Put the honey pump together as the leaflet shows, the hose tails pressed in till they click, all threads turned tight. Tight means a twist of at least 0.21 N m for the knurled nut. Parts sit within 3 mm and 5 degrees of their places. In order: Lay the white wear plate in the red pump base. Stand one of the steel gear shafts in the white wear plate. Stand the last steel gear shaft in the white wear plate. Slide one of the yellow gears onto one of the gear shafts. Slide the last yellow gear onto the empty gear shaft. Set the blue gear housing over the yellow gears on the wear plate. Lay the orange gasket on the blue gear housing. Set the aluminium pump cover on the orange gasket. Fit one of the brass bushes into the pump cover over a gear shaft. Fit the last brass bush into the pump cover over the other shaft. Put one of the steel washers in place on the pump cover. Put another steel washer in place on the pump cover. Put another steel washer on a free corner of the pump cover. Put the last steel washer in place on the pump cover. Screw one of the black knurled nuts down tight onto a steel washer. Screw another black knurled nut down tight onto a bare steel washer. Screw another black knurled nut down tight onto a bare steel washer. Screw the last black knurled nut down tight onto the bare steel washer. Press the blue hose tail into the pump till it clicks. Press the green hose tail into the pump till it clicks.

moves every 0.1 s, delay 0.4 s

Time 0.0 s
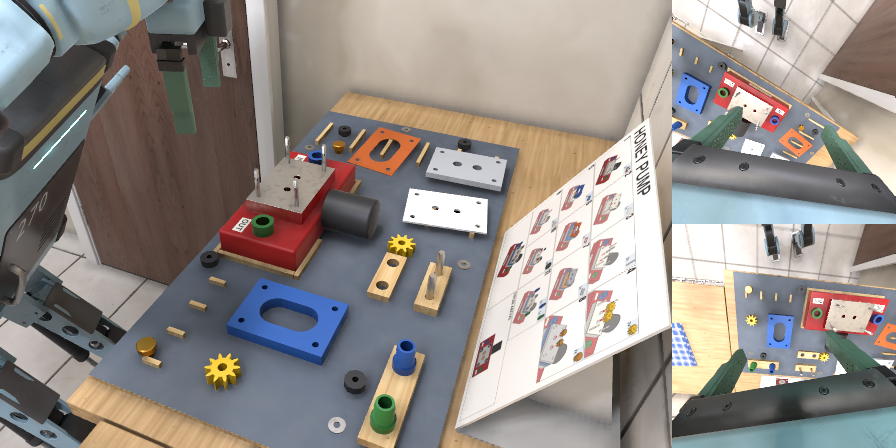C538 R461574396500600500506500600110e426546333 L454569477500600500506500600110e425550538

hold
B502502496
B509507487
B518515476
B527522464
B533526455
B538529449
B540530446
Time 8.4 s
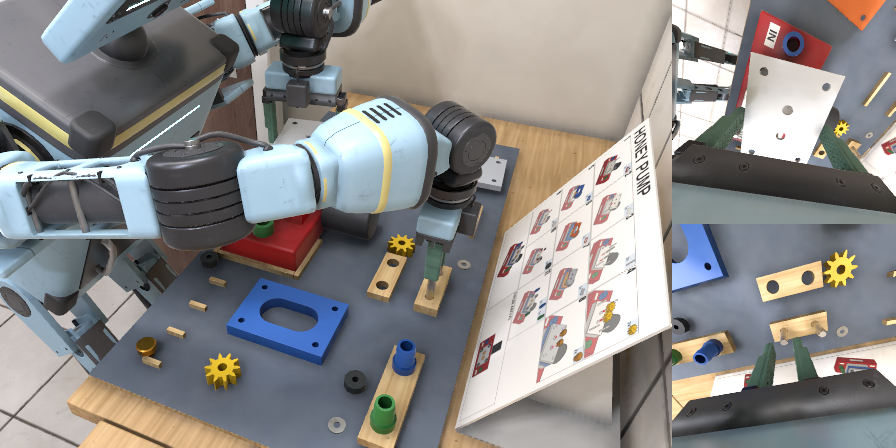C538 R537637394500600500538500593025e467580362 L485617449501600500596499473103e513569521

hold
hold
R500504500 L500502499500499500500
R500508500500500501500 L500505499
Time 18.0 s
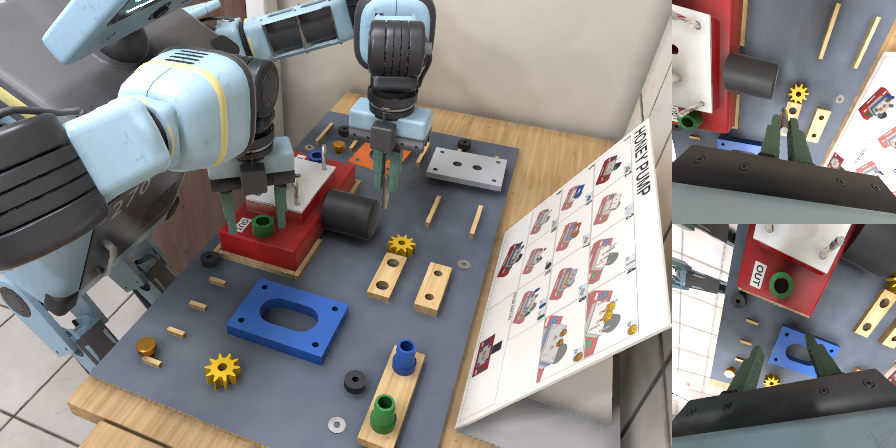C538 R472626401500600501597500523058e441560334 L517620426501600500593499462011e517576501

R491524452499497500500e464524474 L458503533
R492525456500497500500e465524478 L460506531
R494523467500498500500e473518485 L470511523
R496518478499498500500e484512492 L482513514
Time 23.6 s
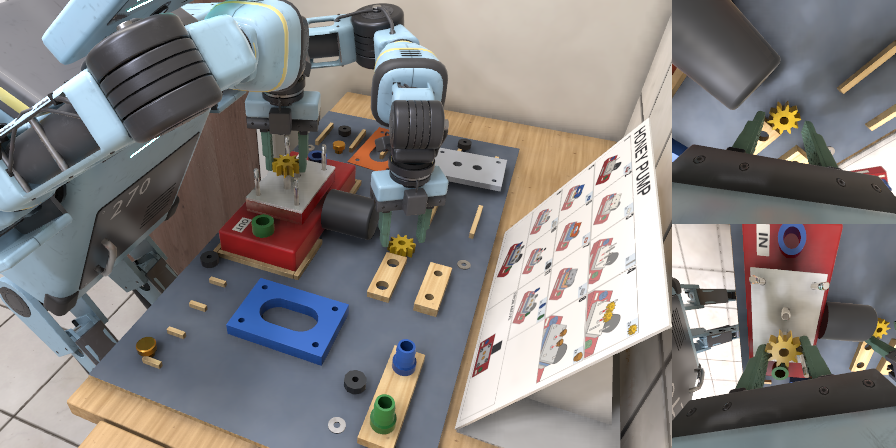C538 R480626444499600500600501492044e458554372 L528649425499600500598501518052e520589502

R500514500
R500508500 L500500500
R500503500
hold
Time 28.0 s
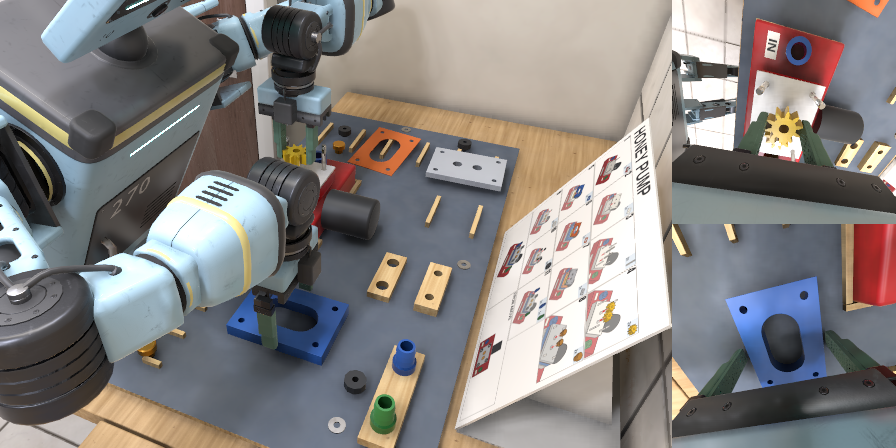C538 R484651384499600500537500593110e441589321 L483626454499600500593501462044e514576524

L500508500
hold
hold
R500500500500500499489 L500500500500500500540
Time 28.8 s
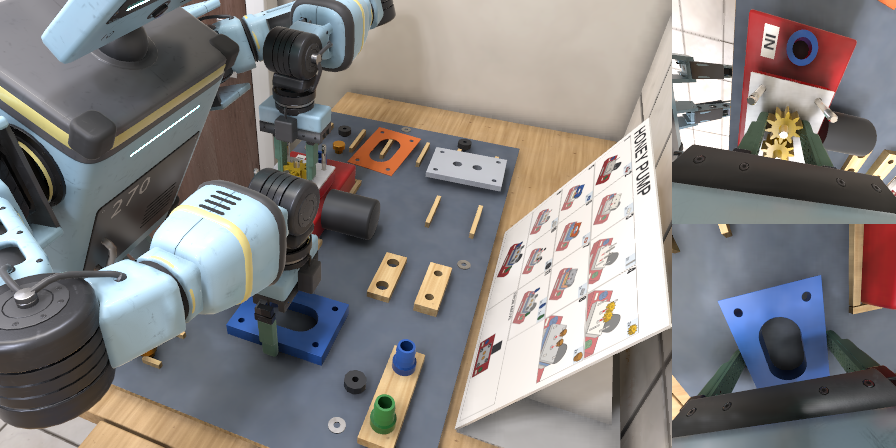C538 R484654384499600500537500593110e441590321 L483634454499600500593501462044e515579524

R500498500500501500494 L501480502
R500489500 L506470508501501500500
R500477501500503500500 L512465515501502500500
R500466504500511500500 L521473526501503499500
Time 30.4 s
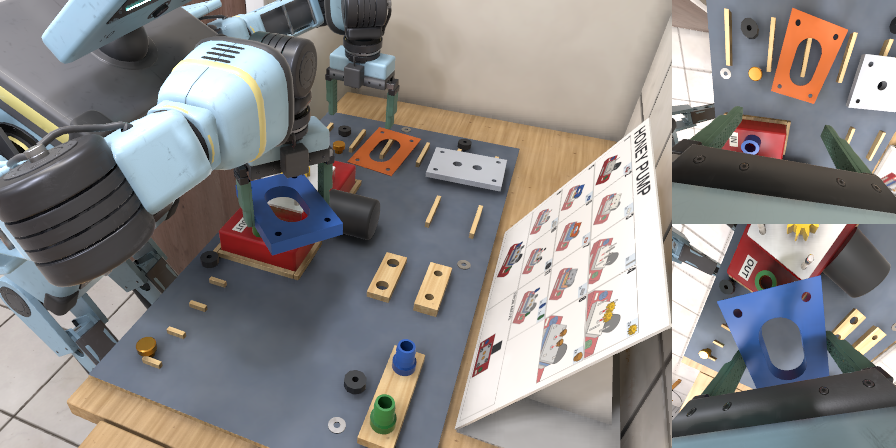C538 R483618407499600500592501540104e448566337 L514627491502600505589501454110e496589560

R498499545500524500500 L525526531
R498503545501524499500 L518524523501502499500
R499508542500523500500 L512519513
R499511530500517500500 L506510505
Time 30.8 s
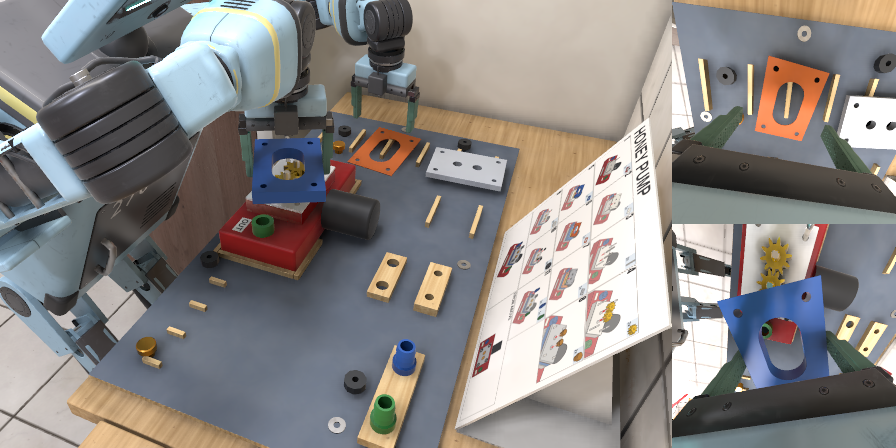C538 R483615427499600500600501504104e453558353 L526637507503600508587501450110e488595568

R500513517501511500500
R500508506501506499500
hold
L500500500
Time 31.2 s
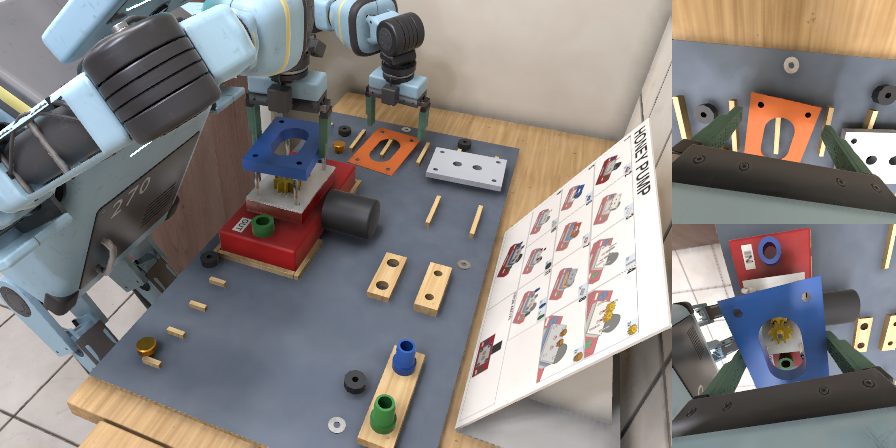C538 R482617446499600500595501469104e457554371 L533647515504600509586501449110e484598571

hold
L500501500
R499500500499499501500 L499504500
R499502500 L498508501
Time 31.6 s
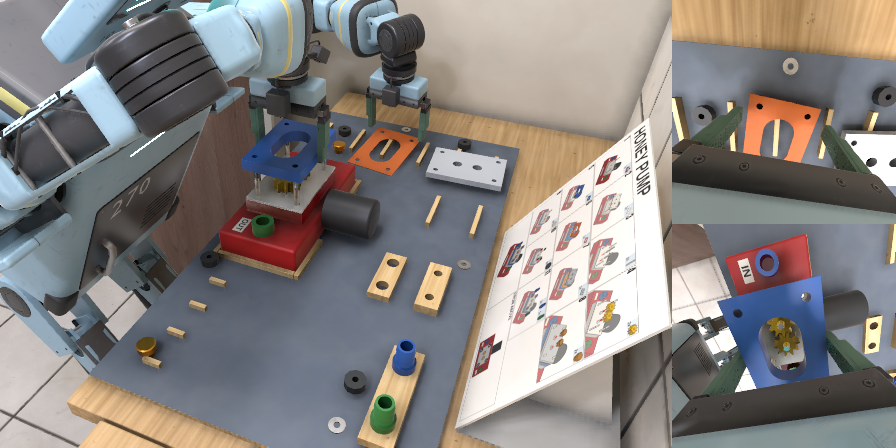C538 R482620448500600501593500462104e458554375 L533647515505600509586500449110e483598571

R500505500 L499511502
R500507500 L500512501
R500510500 L501507500
R500514500e502502502 L500502500
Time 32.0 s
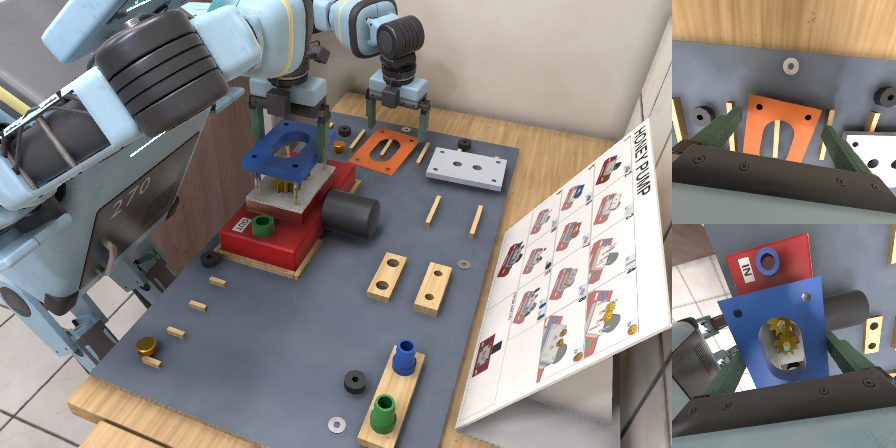C538 R482620448499600500593501463104e458554376 L533648515505600509586500449110e483598571

R499517500
R500518500
R500517500
R500514500
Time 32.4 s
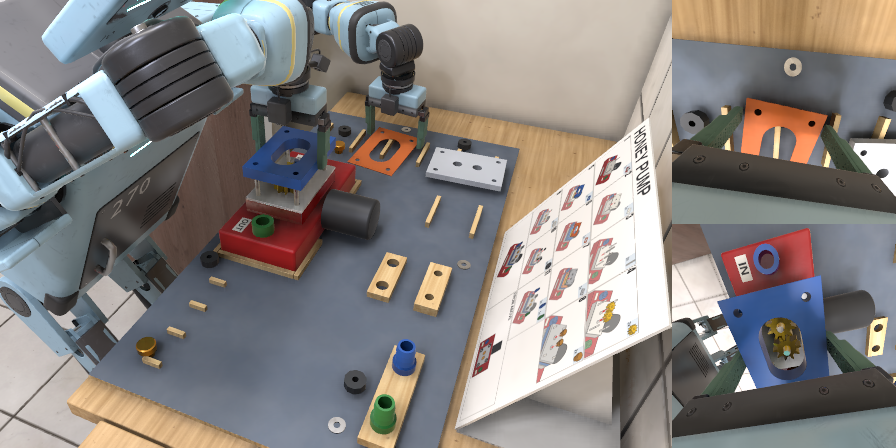C538 R482625448499600500593501463104e459556376 L533652516505600509586500449110e483599572

R500507500
hold
hold
R500500500500500500510 L500500500500500499489
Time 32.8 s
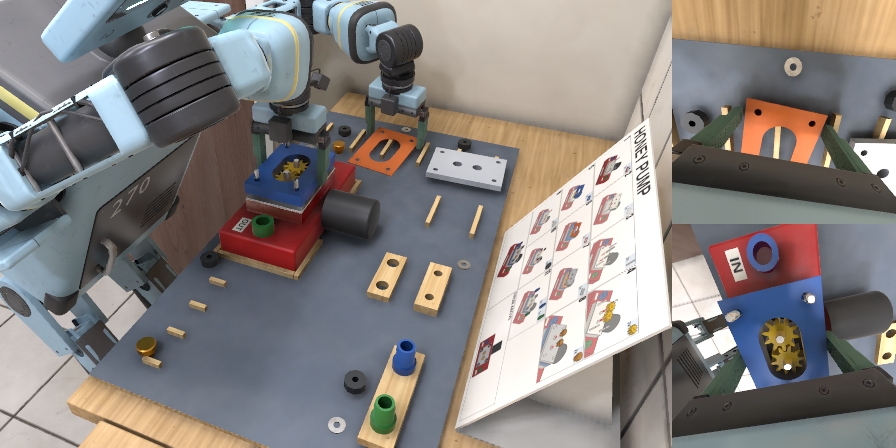C538 R482633448499600500593501463104e461558377 L533652516505600509586500449110e483599572

hold
hold
hold
L500500500500500500495
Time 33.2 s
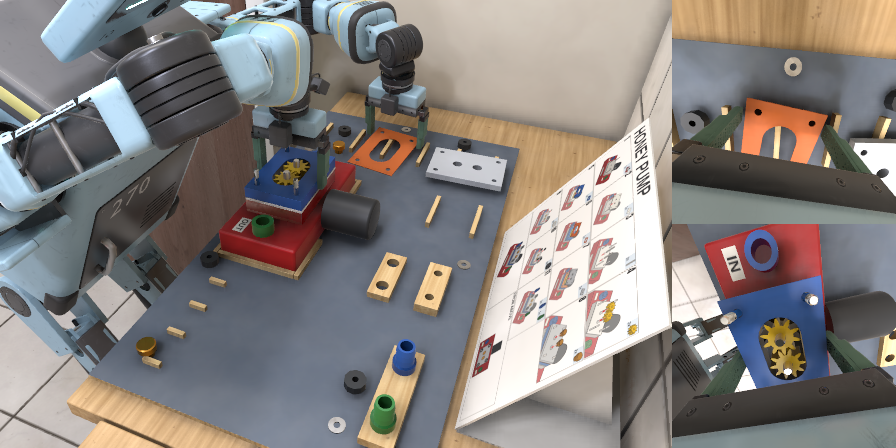C538 R482634448499600500593501463104e462559377 L533652516505600509586500449109e483599572

hold
R500498500 L500498500
R500490500 L500489500
R500480500 L500477499
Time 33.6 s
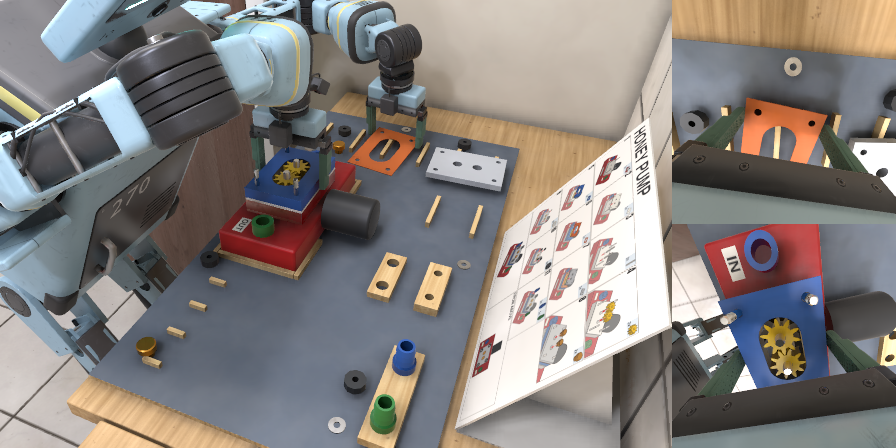C538 R482634448499600500593501463110e462559377 L533652516506599508586500449103e482599572

R500472499 L497465496500499501500
R500470496 L492457491499498501500
R504475485 L484456482498497501500
R508483471e496496489 L477460474e513487490
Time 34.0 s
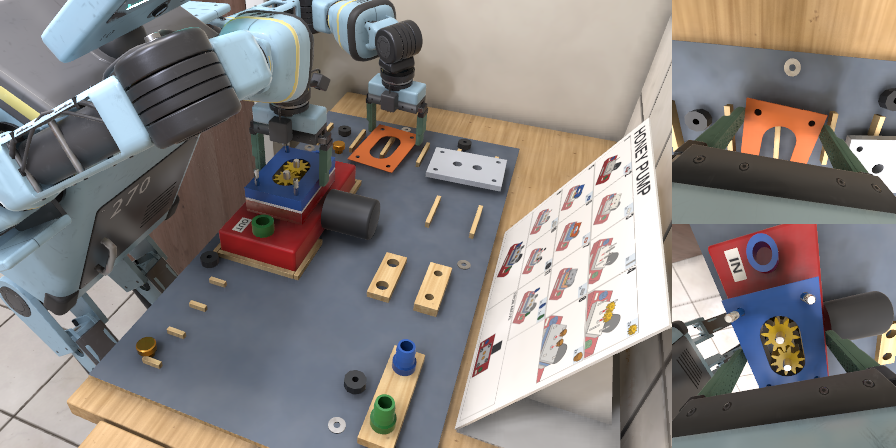C538 R482631448499600500593501463110e461559376 L533648516506599509586499449103e482598572

R511490459e490497467 L473467466499498502500e516485487
R513493452 L469474462498497502500
R514495450 L467480460498497502500
R513497451 L466485460498497502500
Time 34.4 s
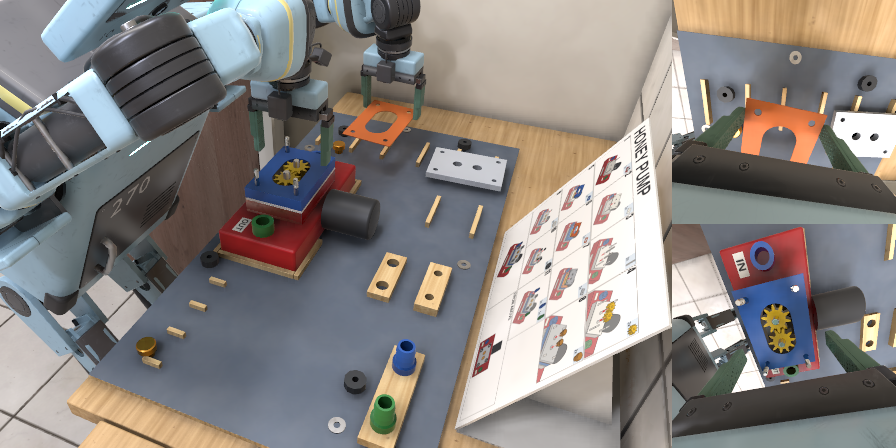C538 R483619444499600500593501463110e458554373 L528631510505600507587499451103e485596570

R513497452 L465489459498497501500e520483477
R513498452 L464492458498497501500
R513499451e485506471 L464494457498497502500
R514500451 L464498457498497502500
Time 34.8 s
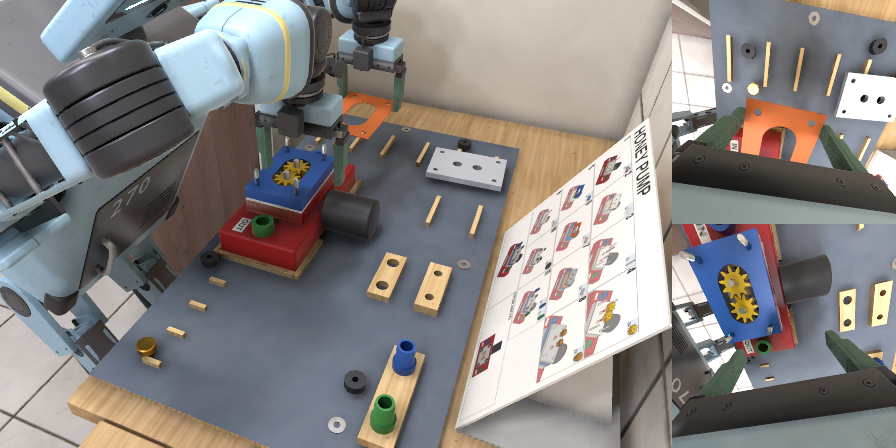C538 R489617424499600500593501463110e454555357 L515620494503600505589500455103e493589563

R514501451 L464502457497498502500
R514502452 L466506459497498502500e518485460
R513502452 L475511469498498501500e513489469
R513503452 L485514482
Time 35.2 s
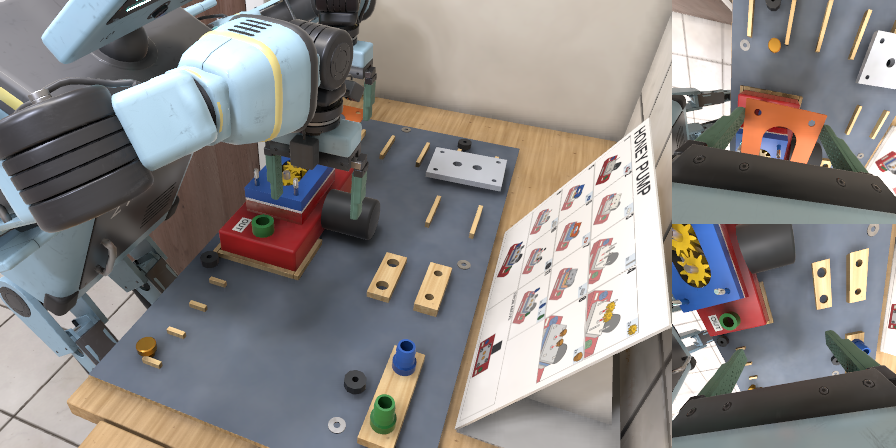C538 R494616402499600500593501463110e448558343 L499616476501600503591500459103e502582551

R513505453 L493510492499499501500
R513507456 L498504497
R510509466
R506510478 L500500500
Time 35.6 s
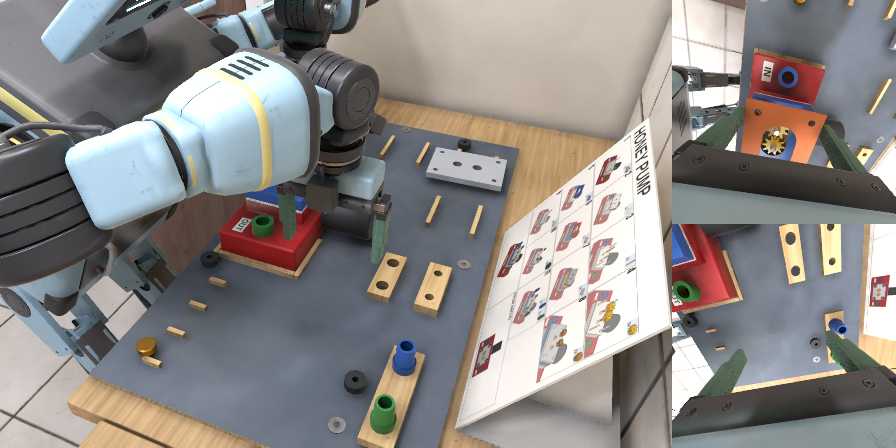C538 R500617381499600501593501463110e442563333 L487620462500600501592500462103e510575535

R503506489
hold
hold
hold
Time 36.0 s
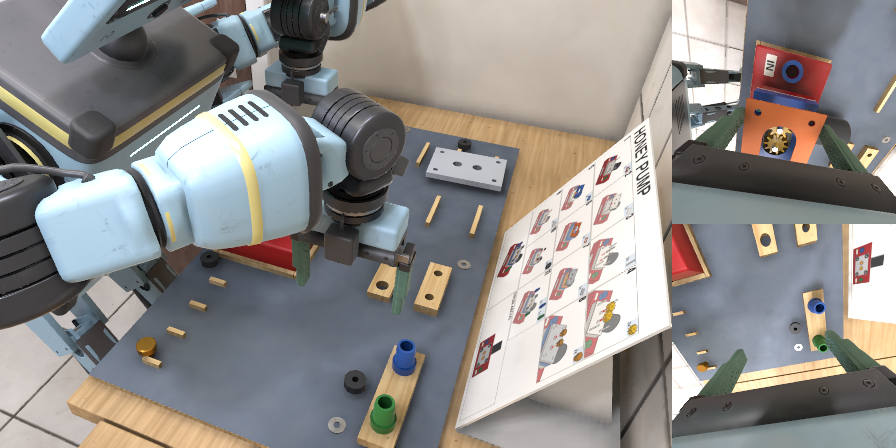C538 R505620364499600501593501463110e439568326 L486621460500600501593501462103e511575533

hold
L500502499
L500504499500500499500
L500505500
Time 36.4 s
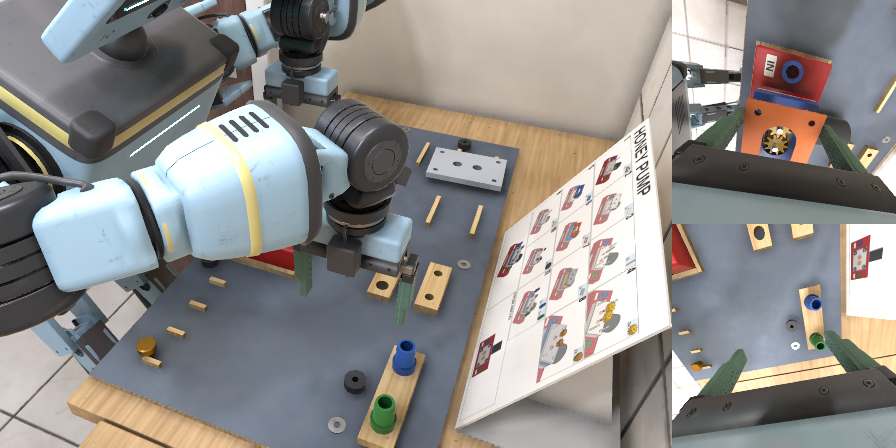C538 R506621362499600500593501463110e438569325 L486621461500600500593501462103e511575533

L500506500
L500510500
L500514500
L500515500
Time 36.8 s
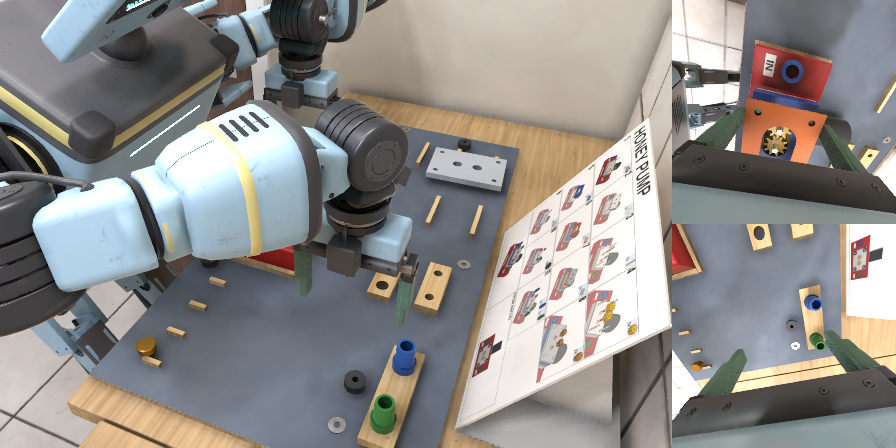C538 R506621362499600500593501463110e438569325 L486623460500600501593500462103e511576532

L500513500
L500507500
L499502500
hold
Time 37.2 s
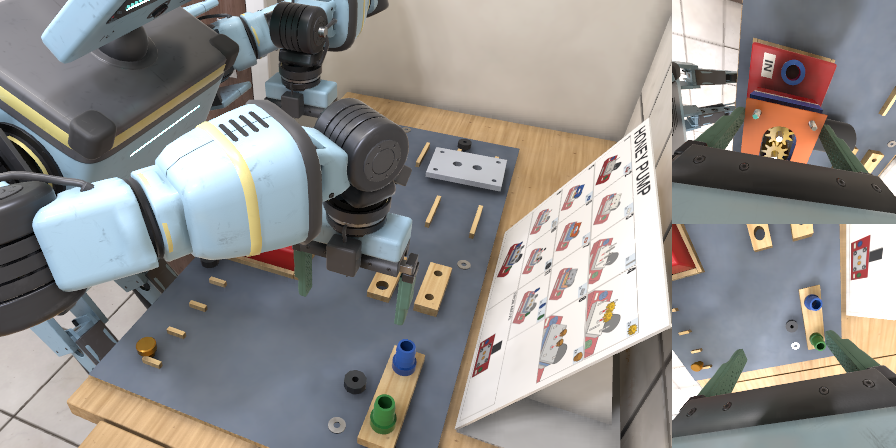C538 R506621362499600500593501463110e438569325 L486627460500600500593500462103e512578532

R500501500
Re499497501 L500501500500500500510
hold
L500500500
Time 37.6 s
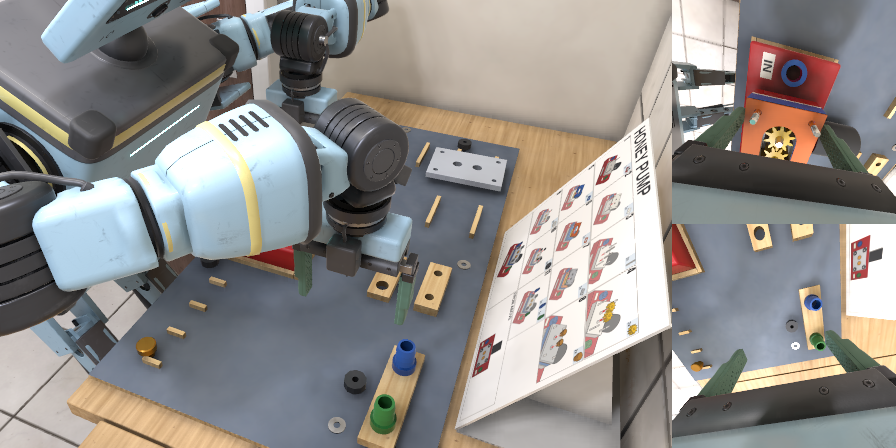C538 R506621362499600500593501463110e438569325 L486630460500600501593500462103e512580532

hold
L500497500
L500489500
L501480500500501499500e496487500
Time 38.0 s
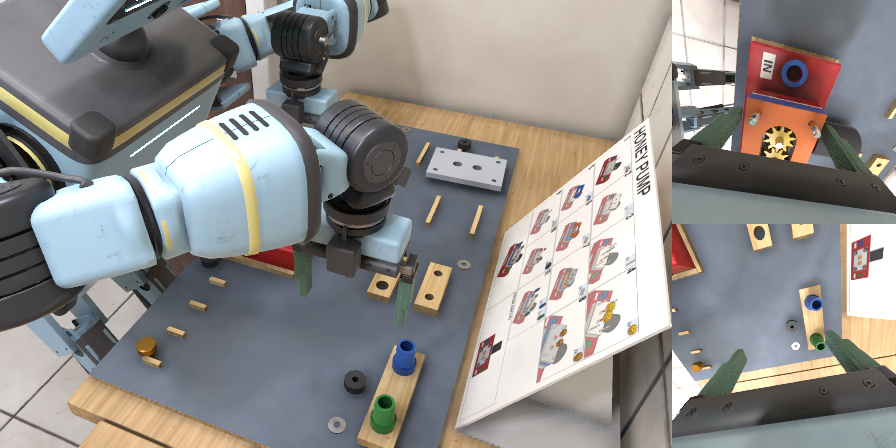C538 R506621362499600500593501463110e438568326 L485630461500600501593501462110e512580532

L507476502500505499500
L515476504500509500500
L528485508500515501500
L540496512500520500500
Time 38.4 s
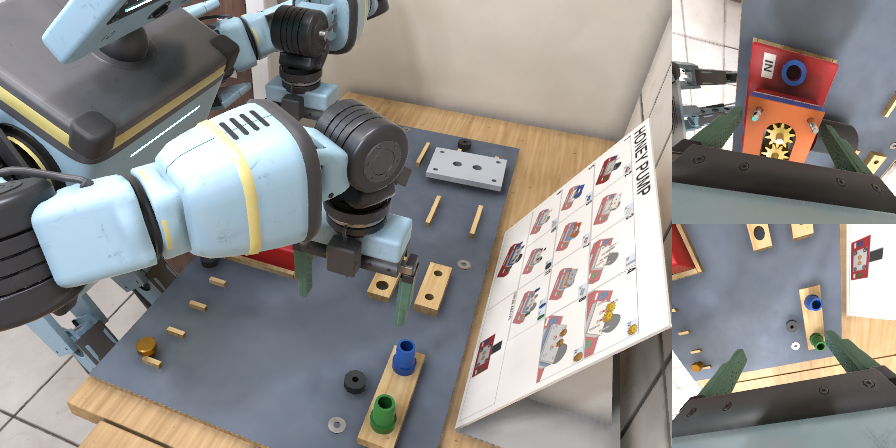C538 R506621362499600500593501463110e438568326 L486627460500600500593500462110e512579532

L545503514500522500500
L545506514500522500500e495513515
L545508514500523499500
L545510514500523499500
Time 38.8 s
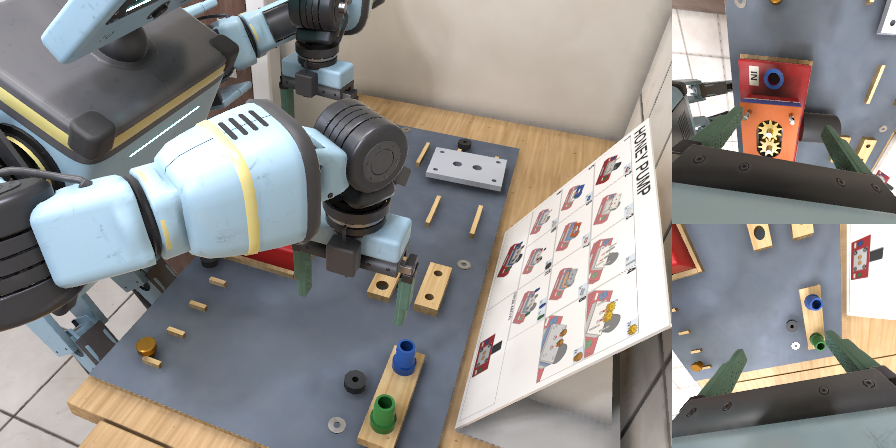C538 R506621362499600500593501463110e438568326 L495619463500600500584500446110e510577536

L545512513500523499500
L545513513500522499500
L544514513501522499500
L544514513501523499500
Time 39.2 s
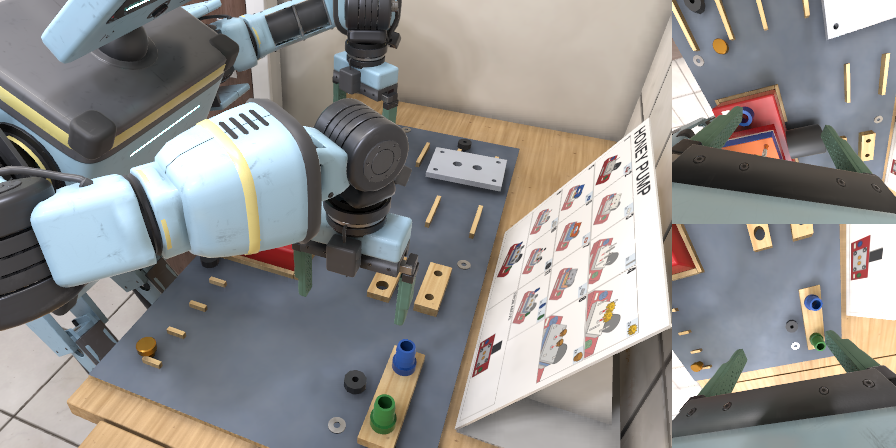C538 R506621362499600500593501463110e438568326 L514621469500600500561500421110e508584543

L544515513500523500500
L543517513500522500500e503505496
L543519512500522499500e504504494
L542519511500523499500e505507492
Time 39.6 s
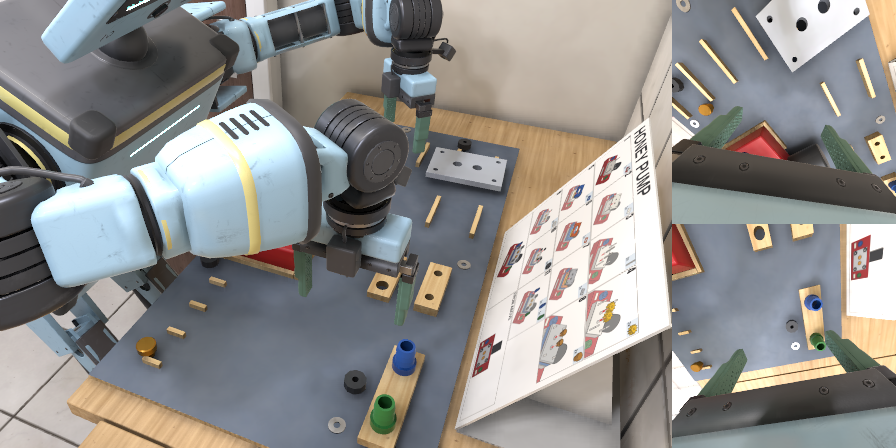C538 R506621362499600500593501463110e438568326 L534627475500600500532500405110e508590545

L540522511500523499500e506508490
L537524510500522499500e506507489
L527523507500518499500
L517520504500512499500
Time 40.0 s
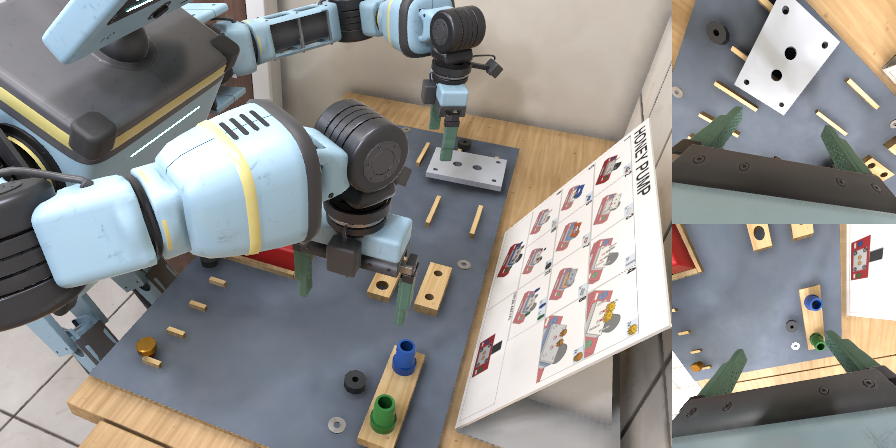C538 R506621362499600500593501463110e438568326 L552634481499600500498500400110e509592543

L508512501500506499500
hold
hold
hold
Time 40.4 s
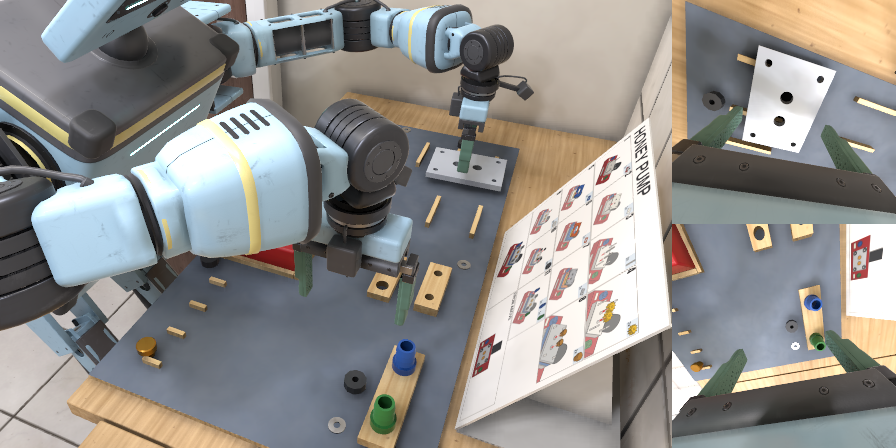C538 R506621362499600500593501463110e438568326 L566644485499600500469500405110e512596539

L500505500500500500500
L499509500
L499513500
L500513500
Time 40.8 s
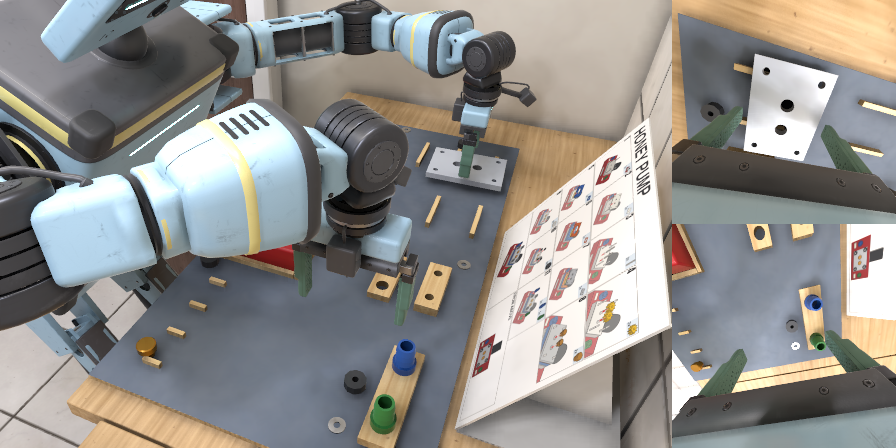C538 R506621362499600500593501463110e438568326 L567646485500600500466500406110e512597538

L500509499
hold
L500500500
hold
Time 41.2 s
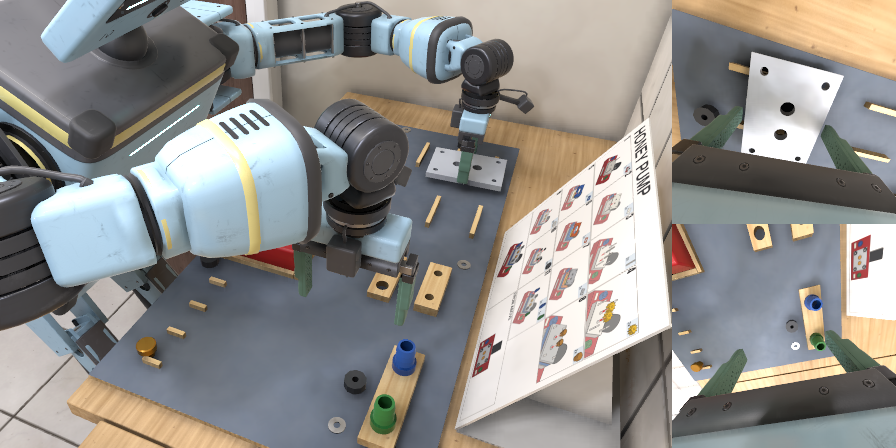C538 R506621362499600500593501463110e438568326 L567650485500600500466500406110e512598539

L500500500500501500489
L500500500
L500500500500500500500
hold
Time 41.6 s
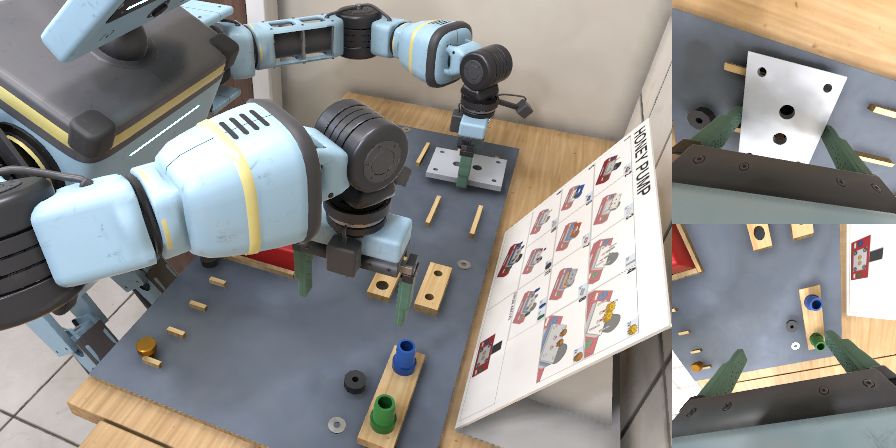C538 R506621362499600500593501463110e438568326 L567651484500600500466500406110e512599539

hold
L500499500500500500494
L500497500
L500488500500499500500
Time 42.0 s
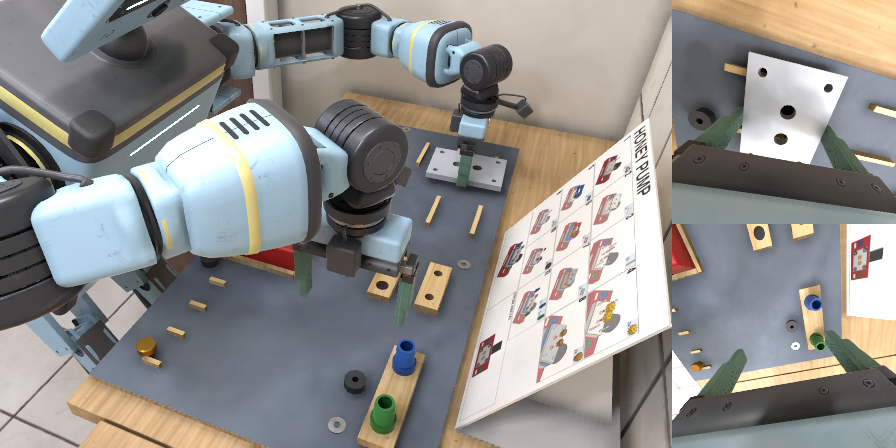C538 R506621362499600500593501463110e438568326 L567651485500600500466500406104e512599539

L498476499500496500500
L488468494500490500500
L478465490500485500500e496485506
L470468487500482500500
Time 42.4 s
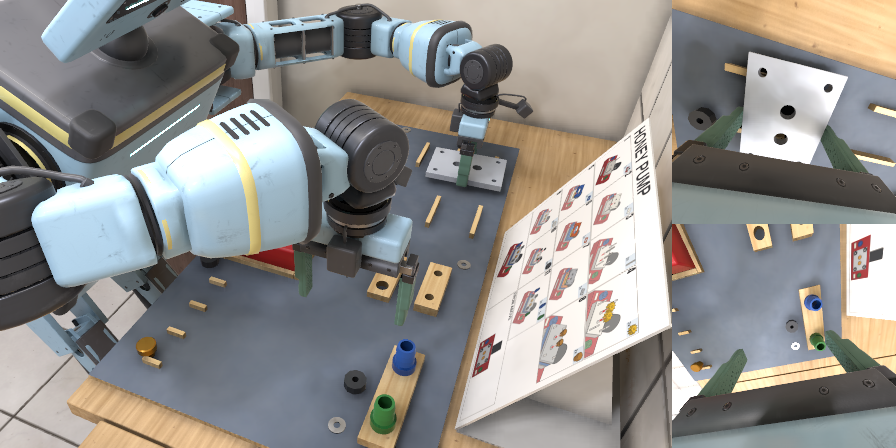C538 R506621362499600500593501463110e438568326 L567651485500600500466500406104e512599539

L466473486500481500500
L464477485500481500500
L462479485500481500500
L461482484500481500500
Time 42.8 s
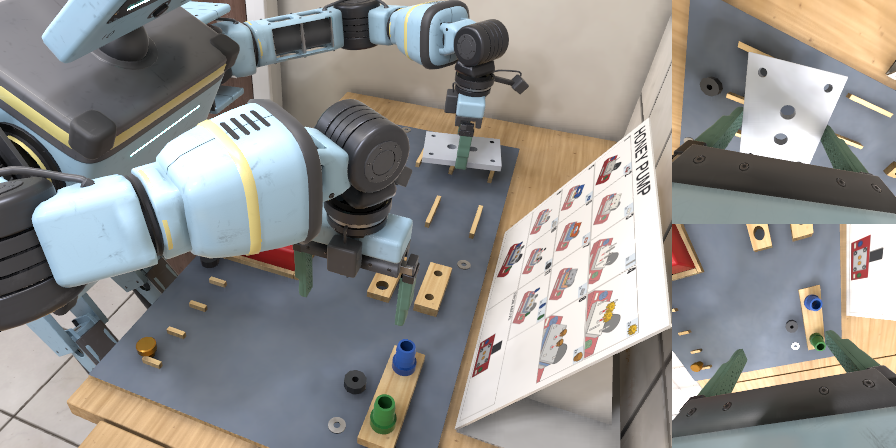C538 R506621362499600500593501463110e438568326 L561638482500600500483500402104e512595540

L461482483499481501500
L461484483499481501500e500489498
L460484483500481500500e500487495
L459485483500481500500e502489492
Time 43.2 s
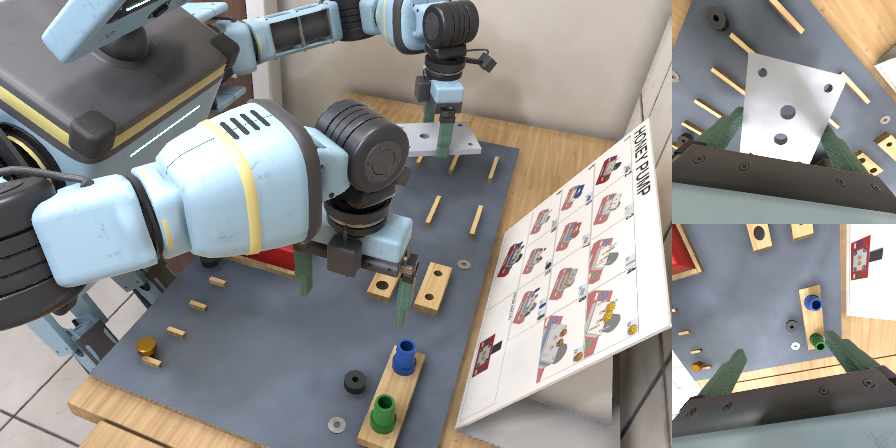C538 R506621362499600500593501463110e438568326 L545629475501600500512500401104e510591542

L459487483500481501500e503489489
L460487482500481501500e503486489
L459488482500481501500
L459489483500481500500
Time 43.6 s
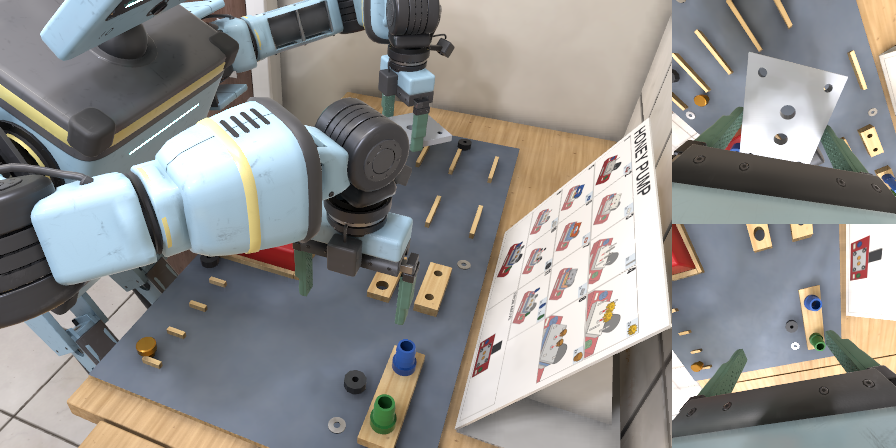C538 R506621362499600500593501463110e438568326 L527622468501600500540500408104e510587541

L459491482500481500500
L459492482500481501500
L458494482500481501500e502480478
L458497482499482500500e501480475
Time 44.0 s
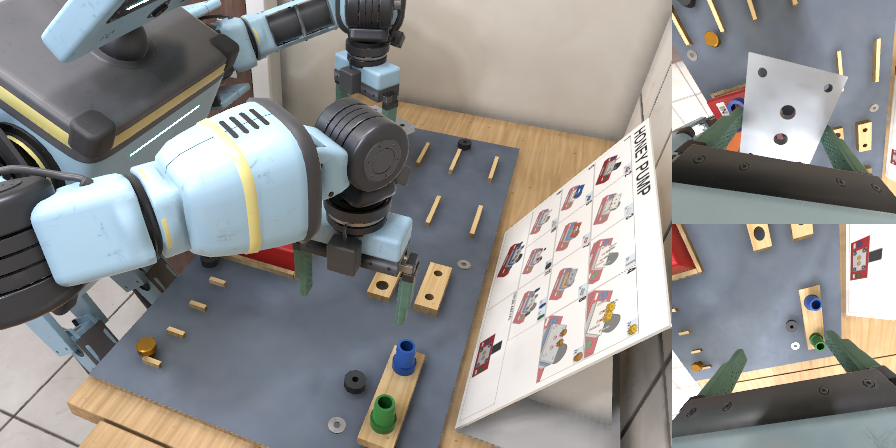C538 R506621362499600500593501463110e438568326 L510617461500600501565500424104e511582536

L461501483500482500500e501481475
L471507487500486501500e501488480
L483512492500491501500e502496489
L493509497499495501500
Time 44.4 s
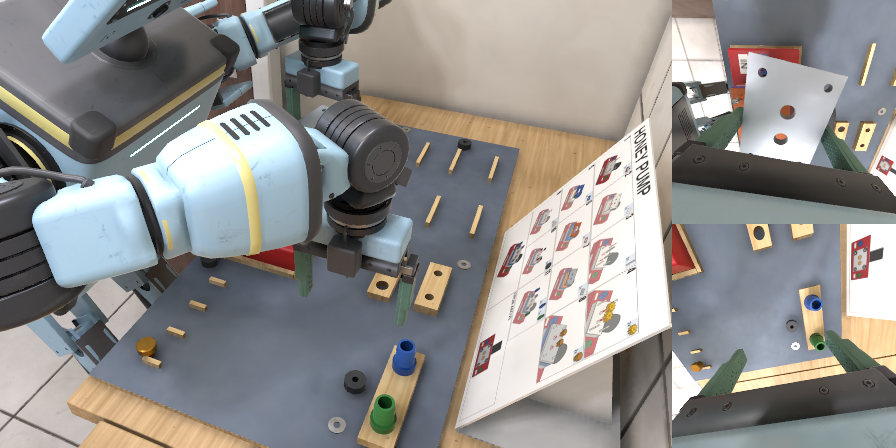C538 R506621362499600500593501463110e438568326 L492615454500600501584500446104e513574527

hold
hold
hold
hold
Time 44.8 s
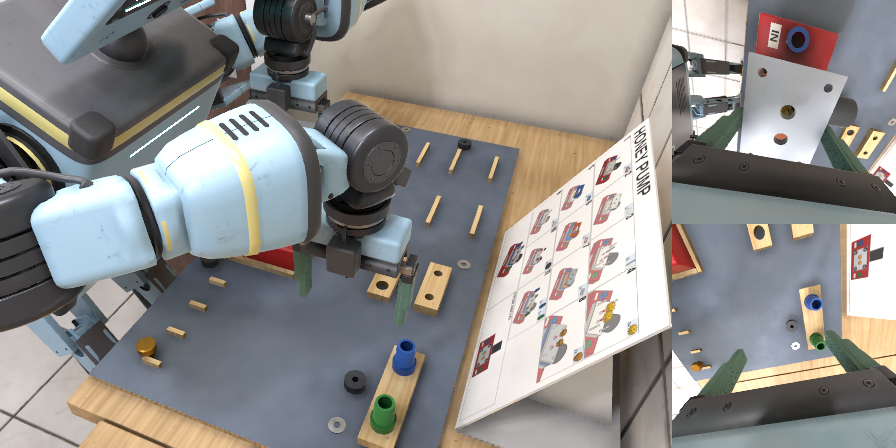C538 R506621362499600500593501463110e438568326 L481619449500600501593500462104e513569519

hold
hold
R501500501 L501499501 B500499500
R502500503 L502499502 B499497500
